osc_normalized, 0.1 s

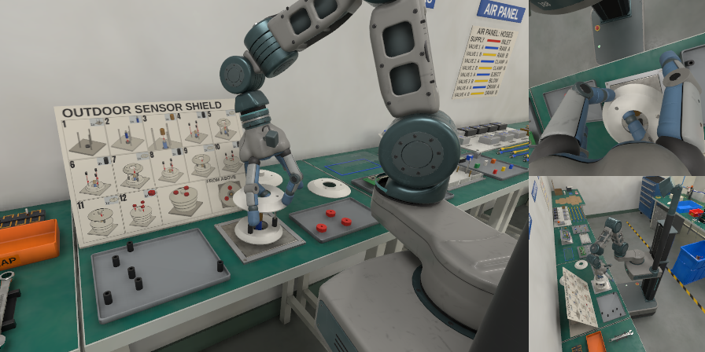R 393 149 108, -29 -23 -93, 73 58 -37, 17, tips 0 -17 155, 98 0 155, 0 18 156, -98 0 156. Base. Camera -136 396 411, 85 -34 -40, -35 -94 5

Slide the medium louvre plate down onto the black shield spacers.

[0.000, 0.000, 0.000, 0.000, 0.000, 0.000, 0.69, 0.000, -0.026, 0.004, 0.026, 0.000, -0.013, 0.000, 0.024, 0.003, -0.025, 0.000, -0.013, 0.000, 0.000, 0.000]
